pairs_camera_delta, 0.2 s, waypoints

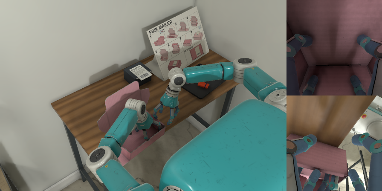R 102 100 1295, -21 84 49, 33 54 -78, 77, tips 0 -45 123, 45 0 123, 0 45 123, -44 0 121. L 24 158 1289, 26 50 82, -97 12 23, 92, tips 0 54 123, 52 0 123, 0 -51 123, -51 0 123. Base. Camera 1841, -1 -72 -70

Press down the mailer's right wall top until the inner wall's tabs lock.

R: position x=+1 y=+16 z=+18 rotation rx=+0.5 ry=+3.7 rz=-2.5 grip=+1 thumb thumb_x=+0 thumb_y=+1 thumb_z=+0 index index_x=+0 index_y=+0 index_z=+0 middle middle_x=+0 middle_y=+0 middle_z=+0 ring ring_x=-10 ring_y=+0 ring_z=+5 | L: position x=+5 y=+7 z=+11 rotation rx=+0.4 ry=+1.1 rz=-0.5 grip=+19 thumb thumb_x=+0 thumb_y=-3 thumb_z=+1 index index_x=+25 index_y=+0 index_z=-4 middle middle_x=+0 middle_y=-22 middle_z=-4 ring ring_x=-29 ring_y=+0 ring_z=-8 | base forward=+0 left=+0 turn_left=+0.0
